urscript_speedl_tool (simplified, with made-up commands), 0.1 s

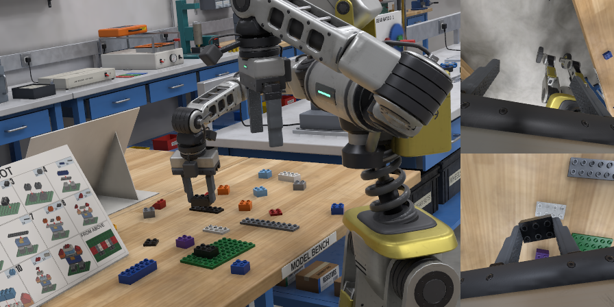R -117 535 1833, 6 98 20, 95 0 -31, 46. L 36 248 1191, 0 100 0, -21 0 98, 110. Base. Camera 628, -2 23 97, 100 8 0

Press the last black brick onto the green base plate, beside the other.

right: speedl(in_tool([-0.172, 0.166, 0.015, -0.10, 0.01, 0.59]), a=5)
right: rq_move(171)
left: speedl(in_tool([0.000, 0.000, 0.000, 0.00, 0.00, 0.00]), a=5)
left: rq_move(0)
set_base([0.000, 0.000, 0.00])
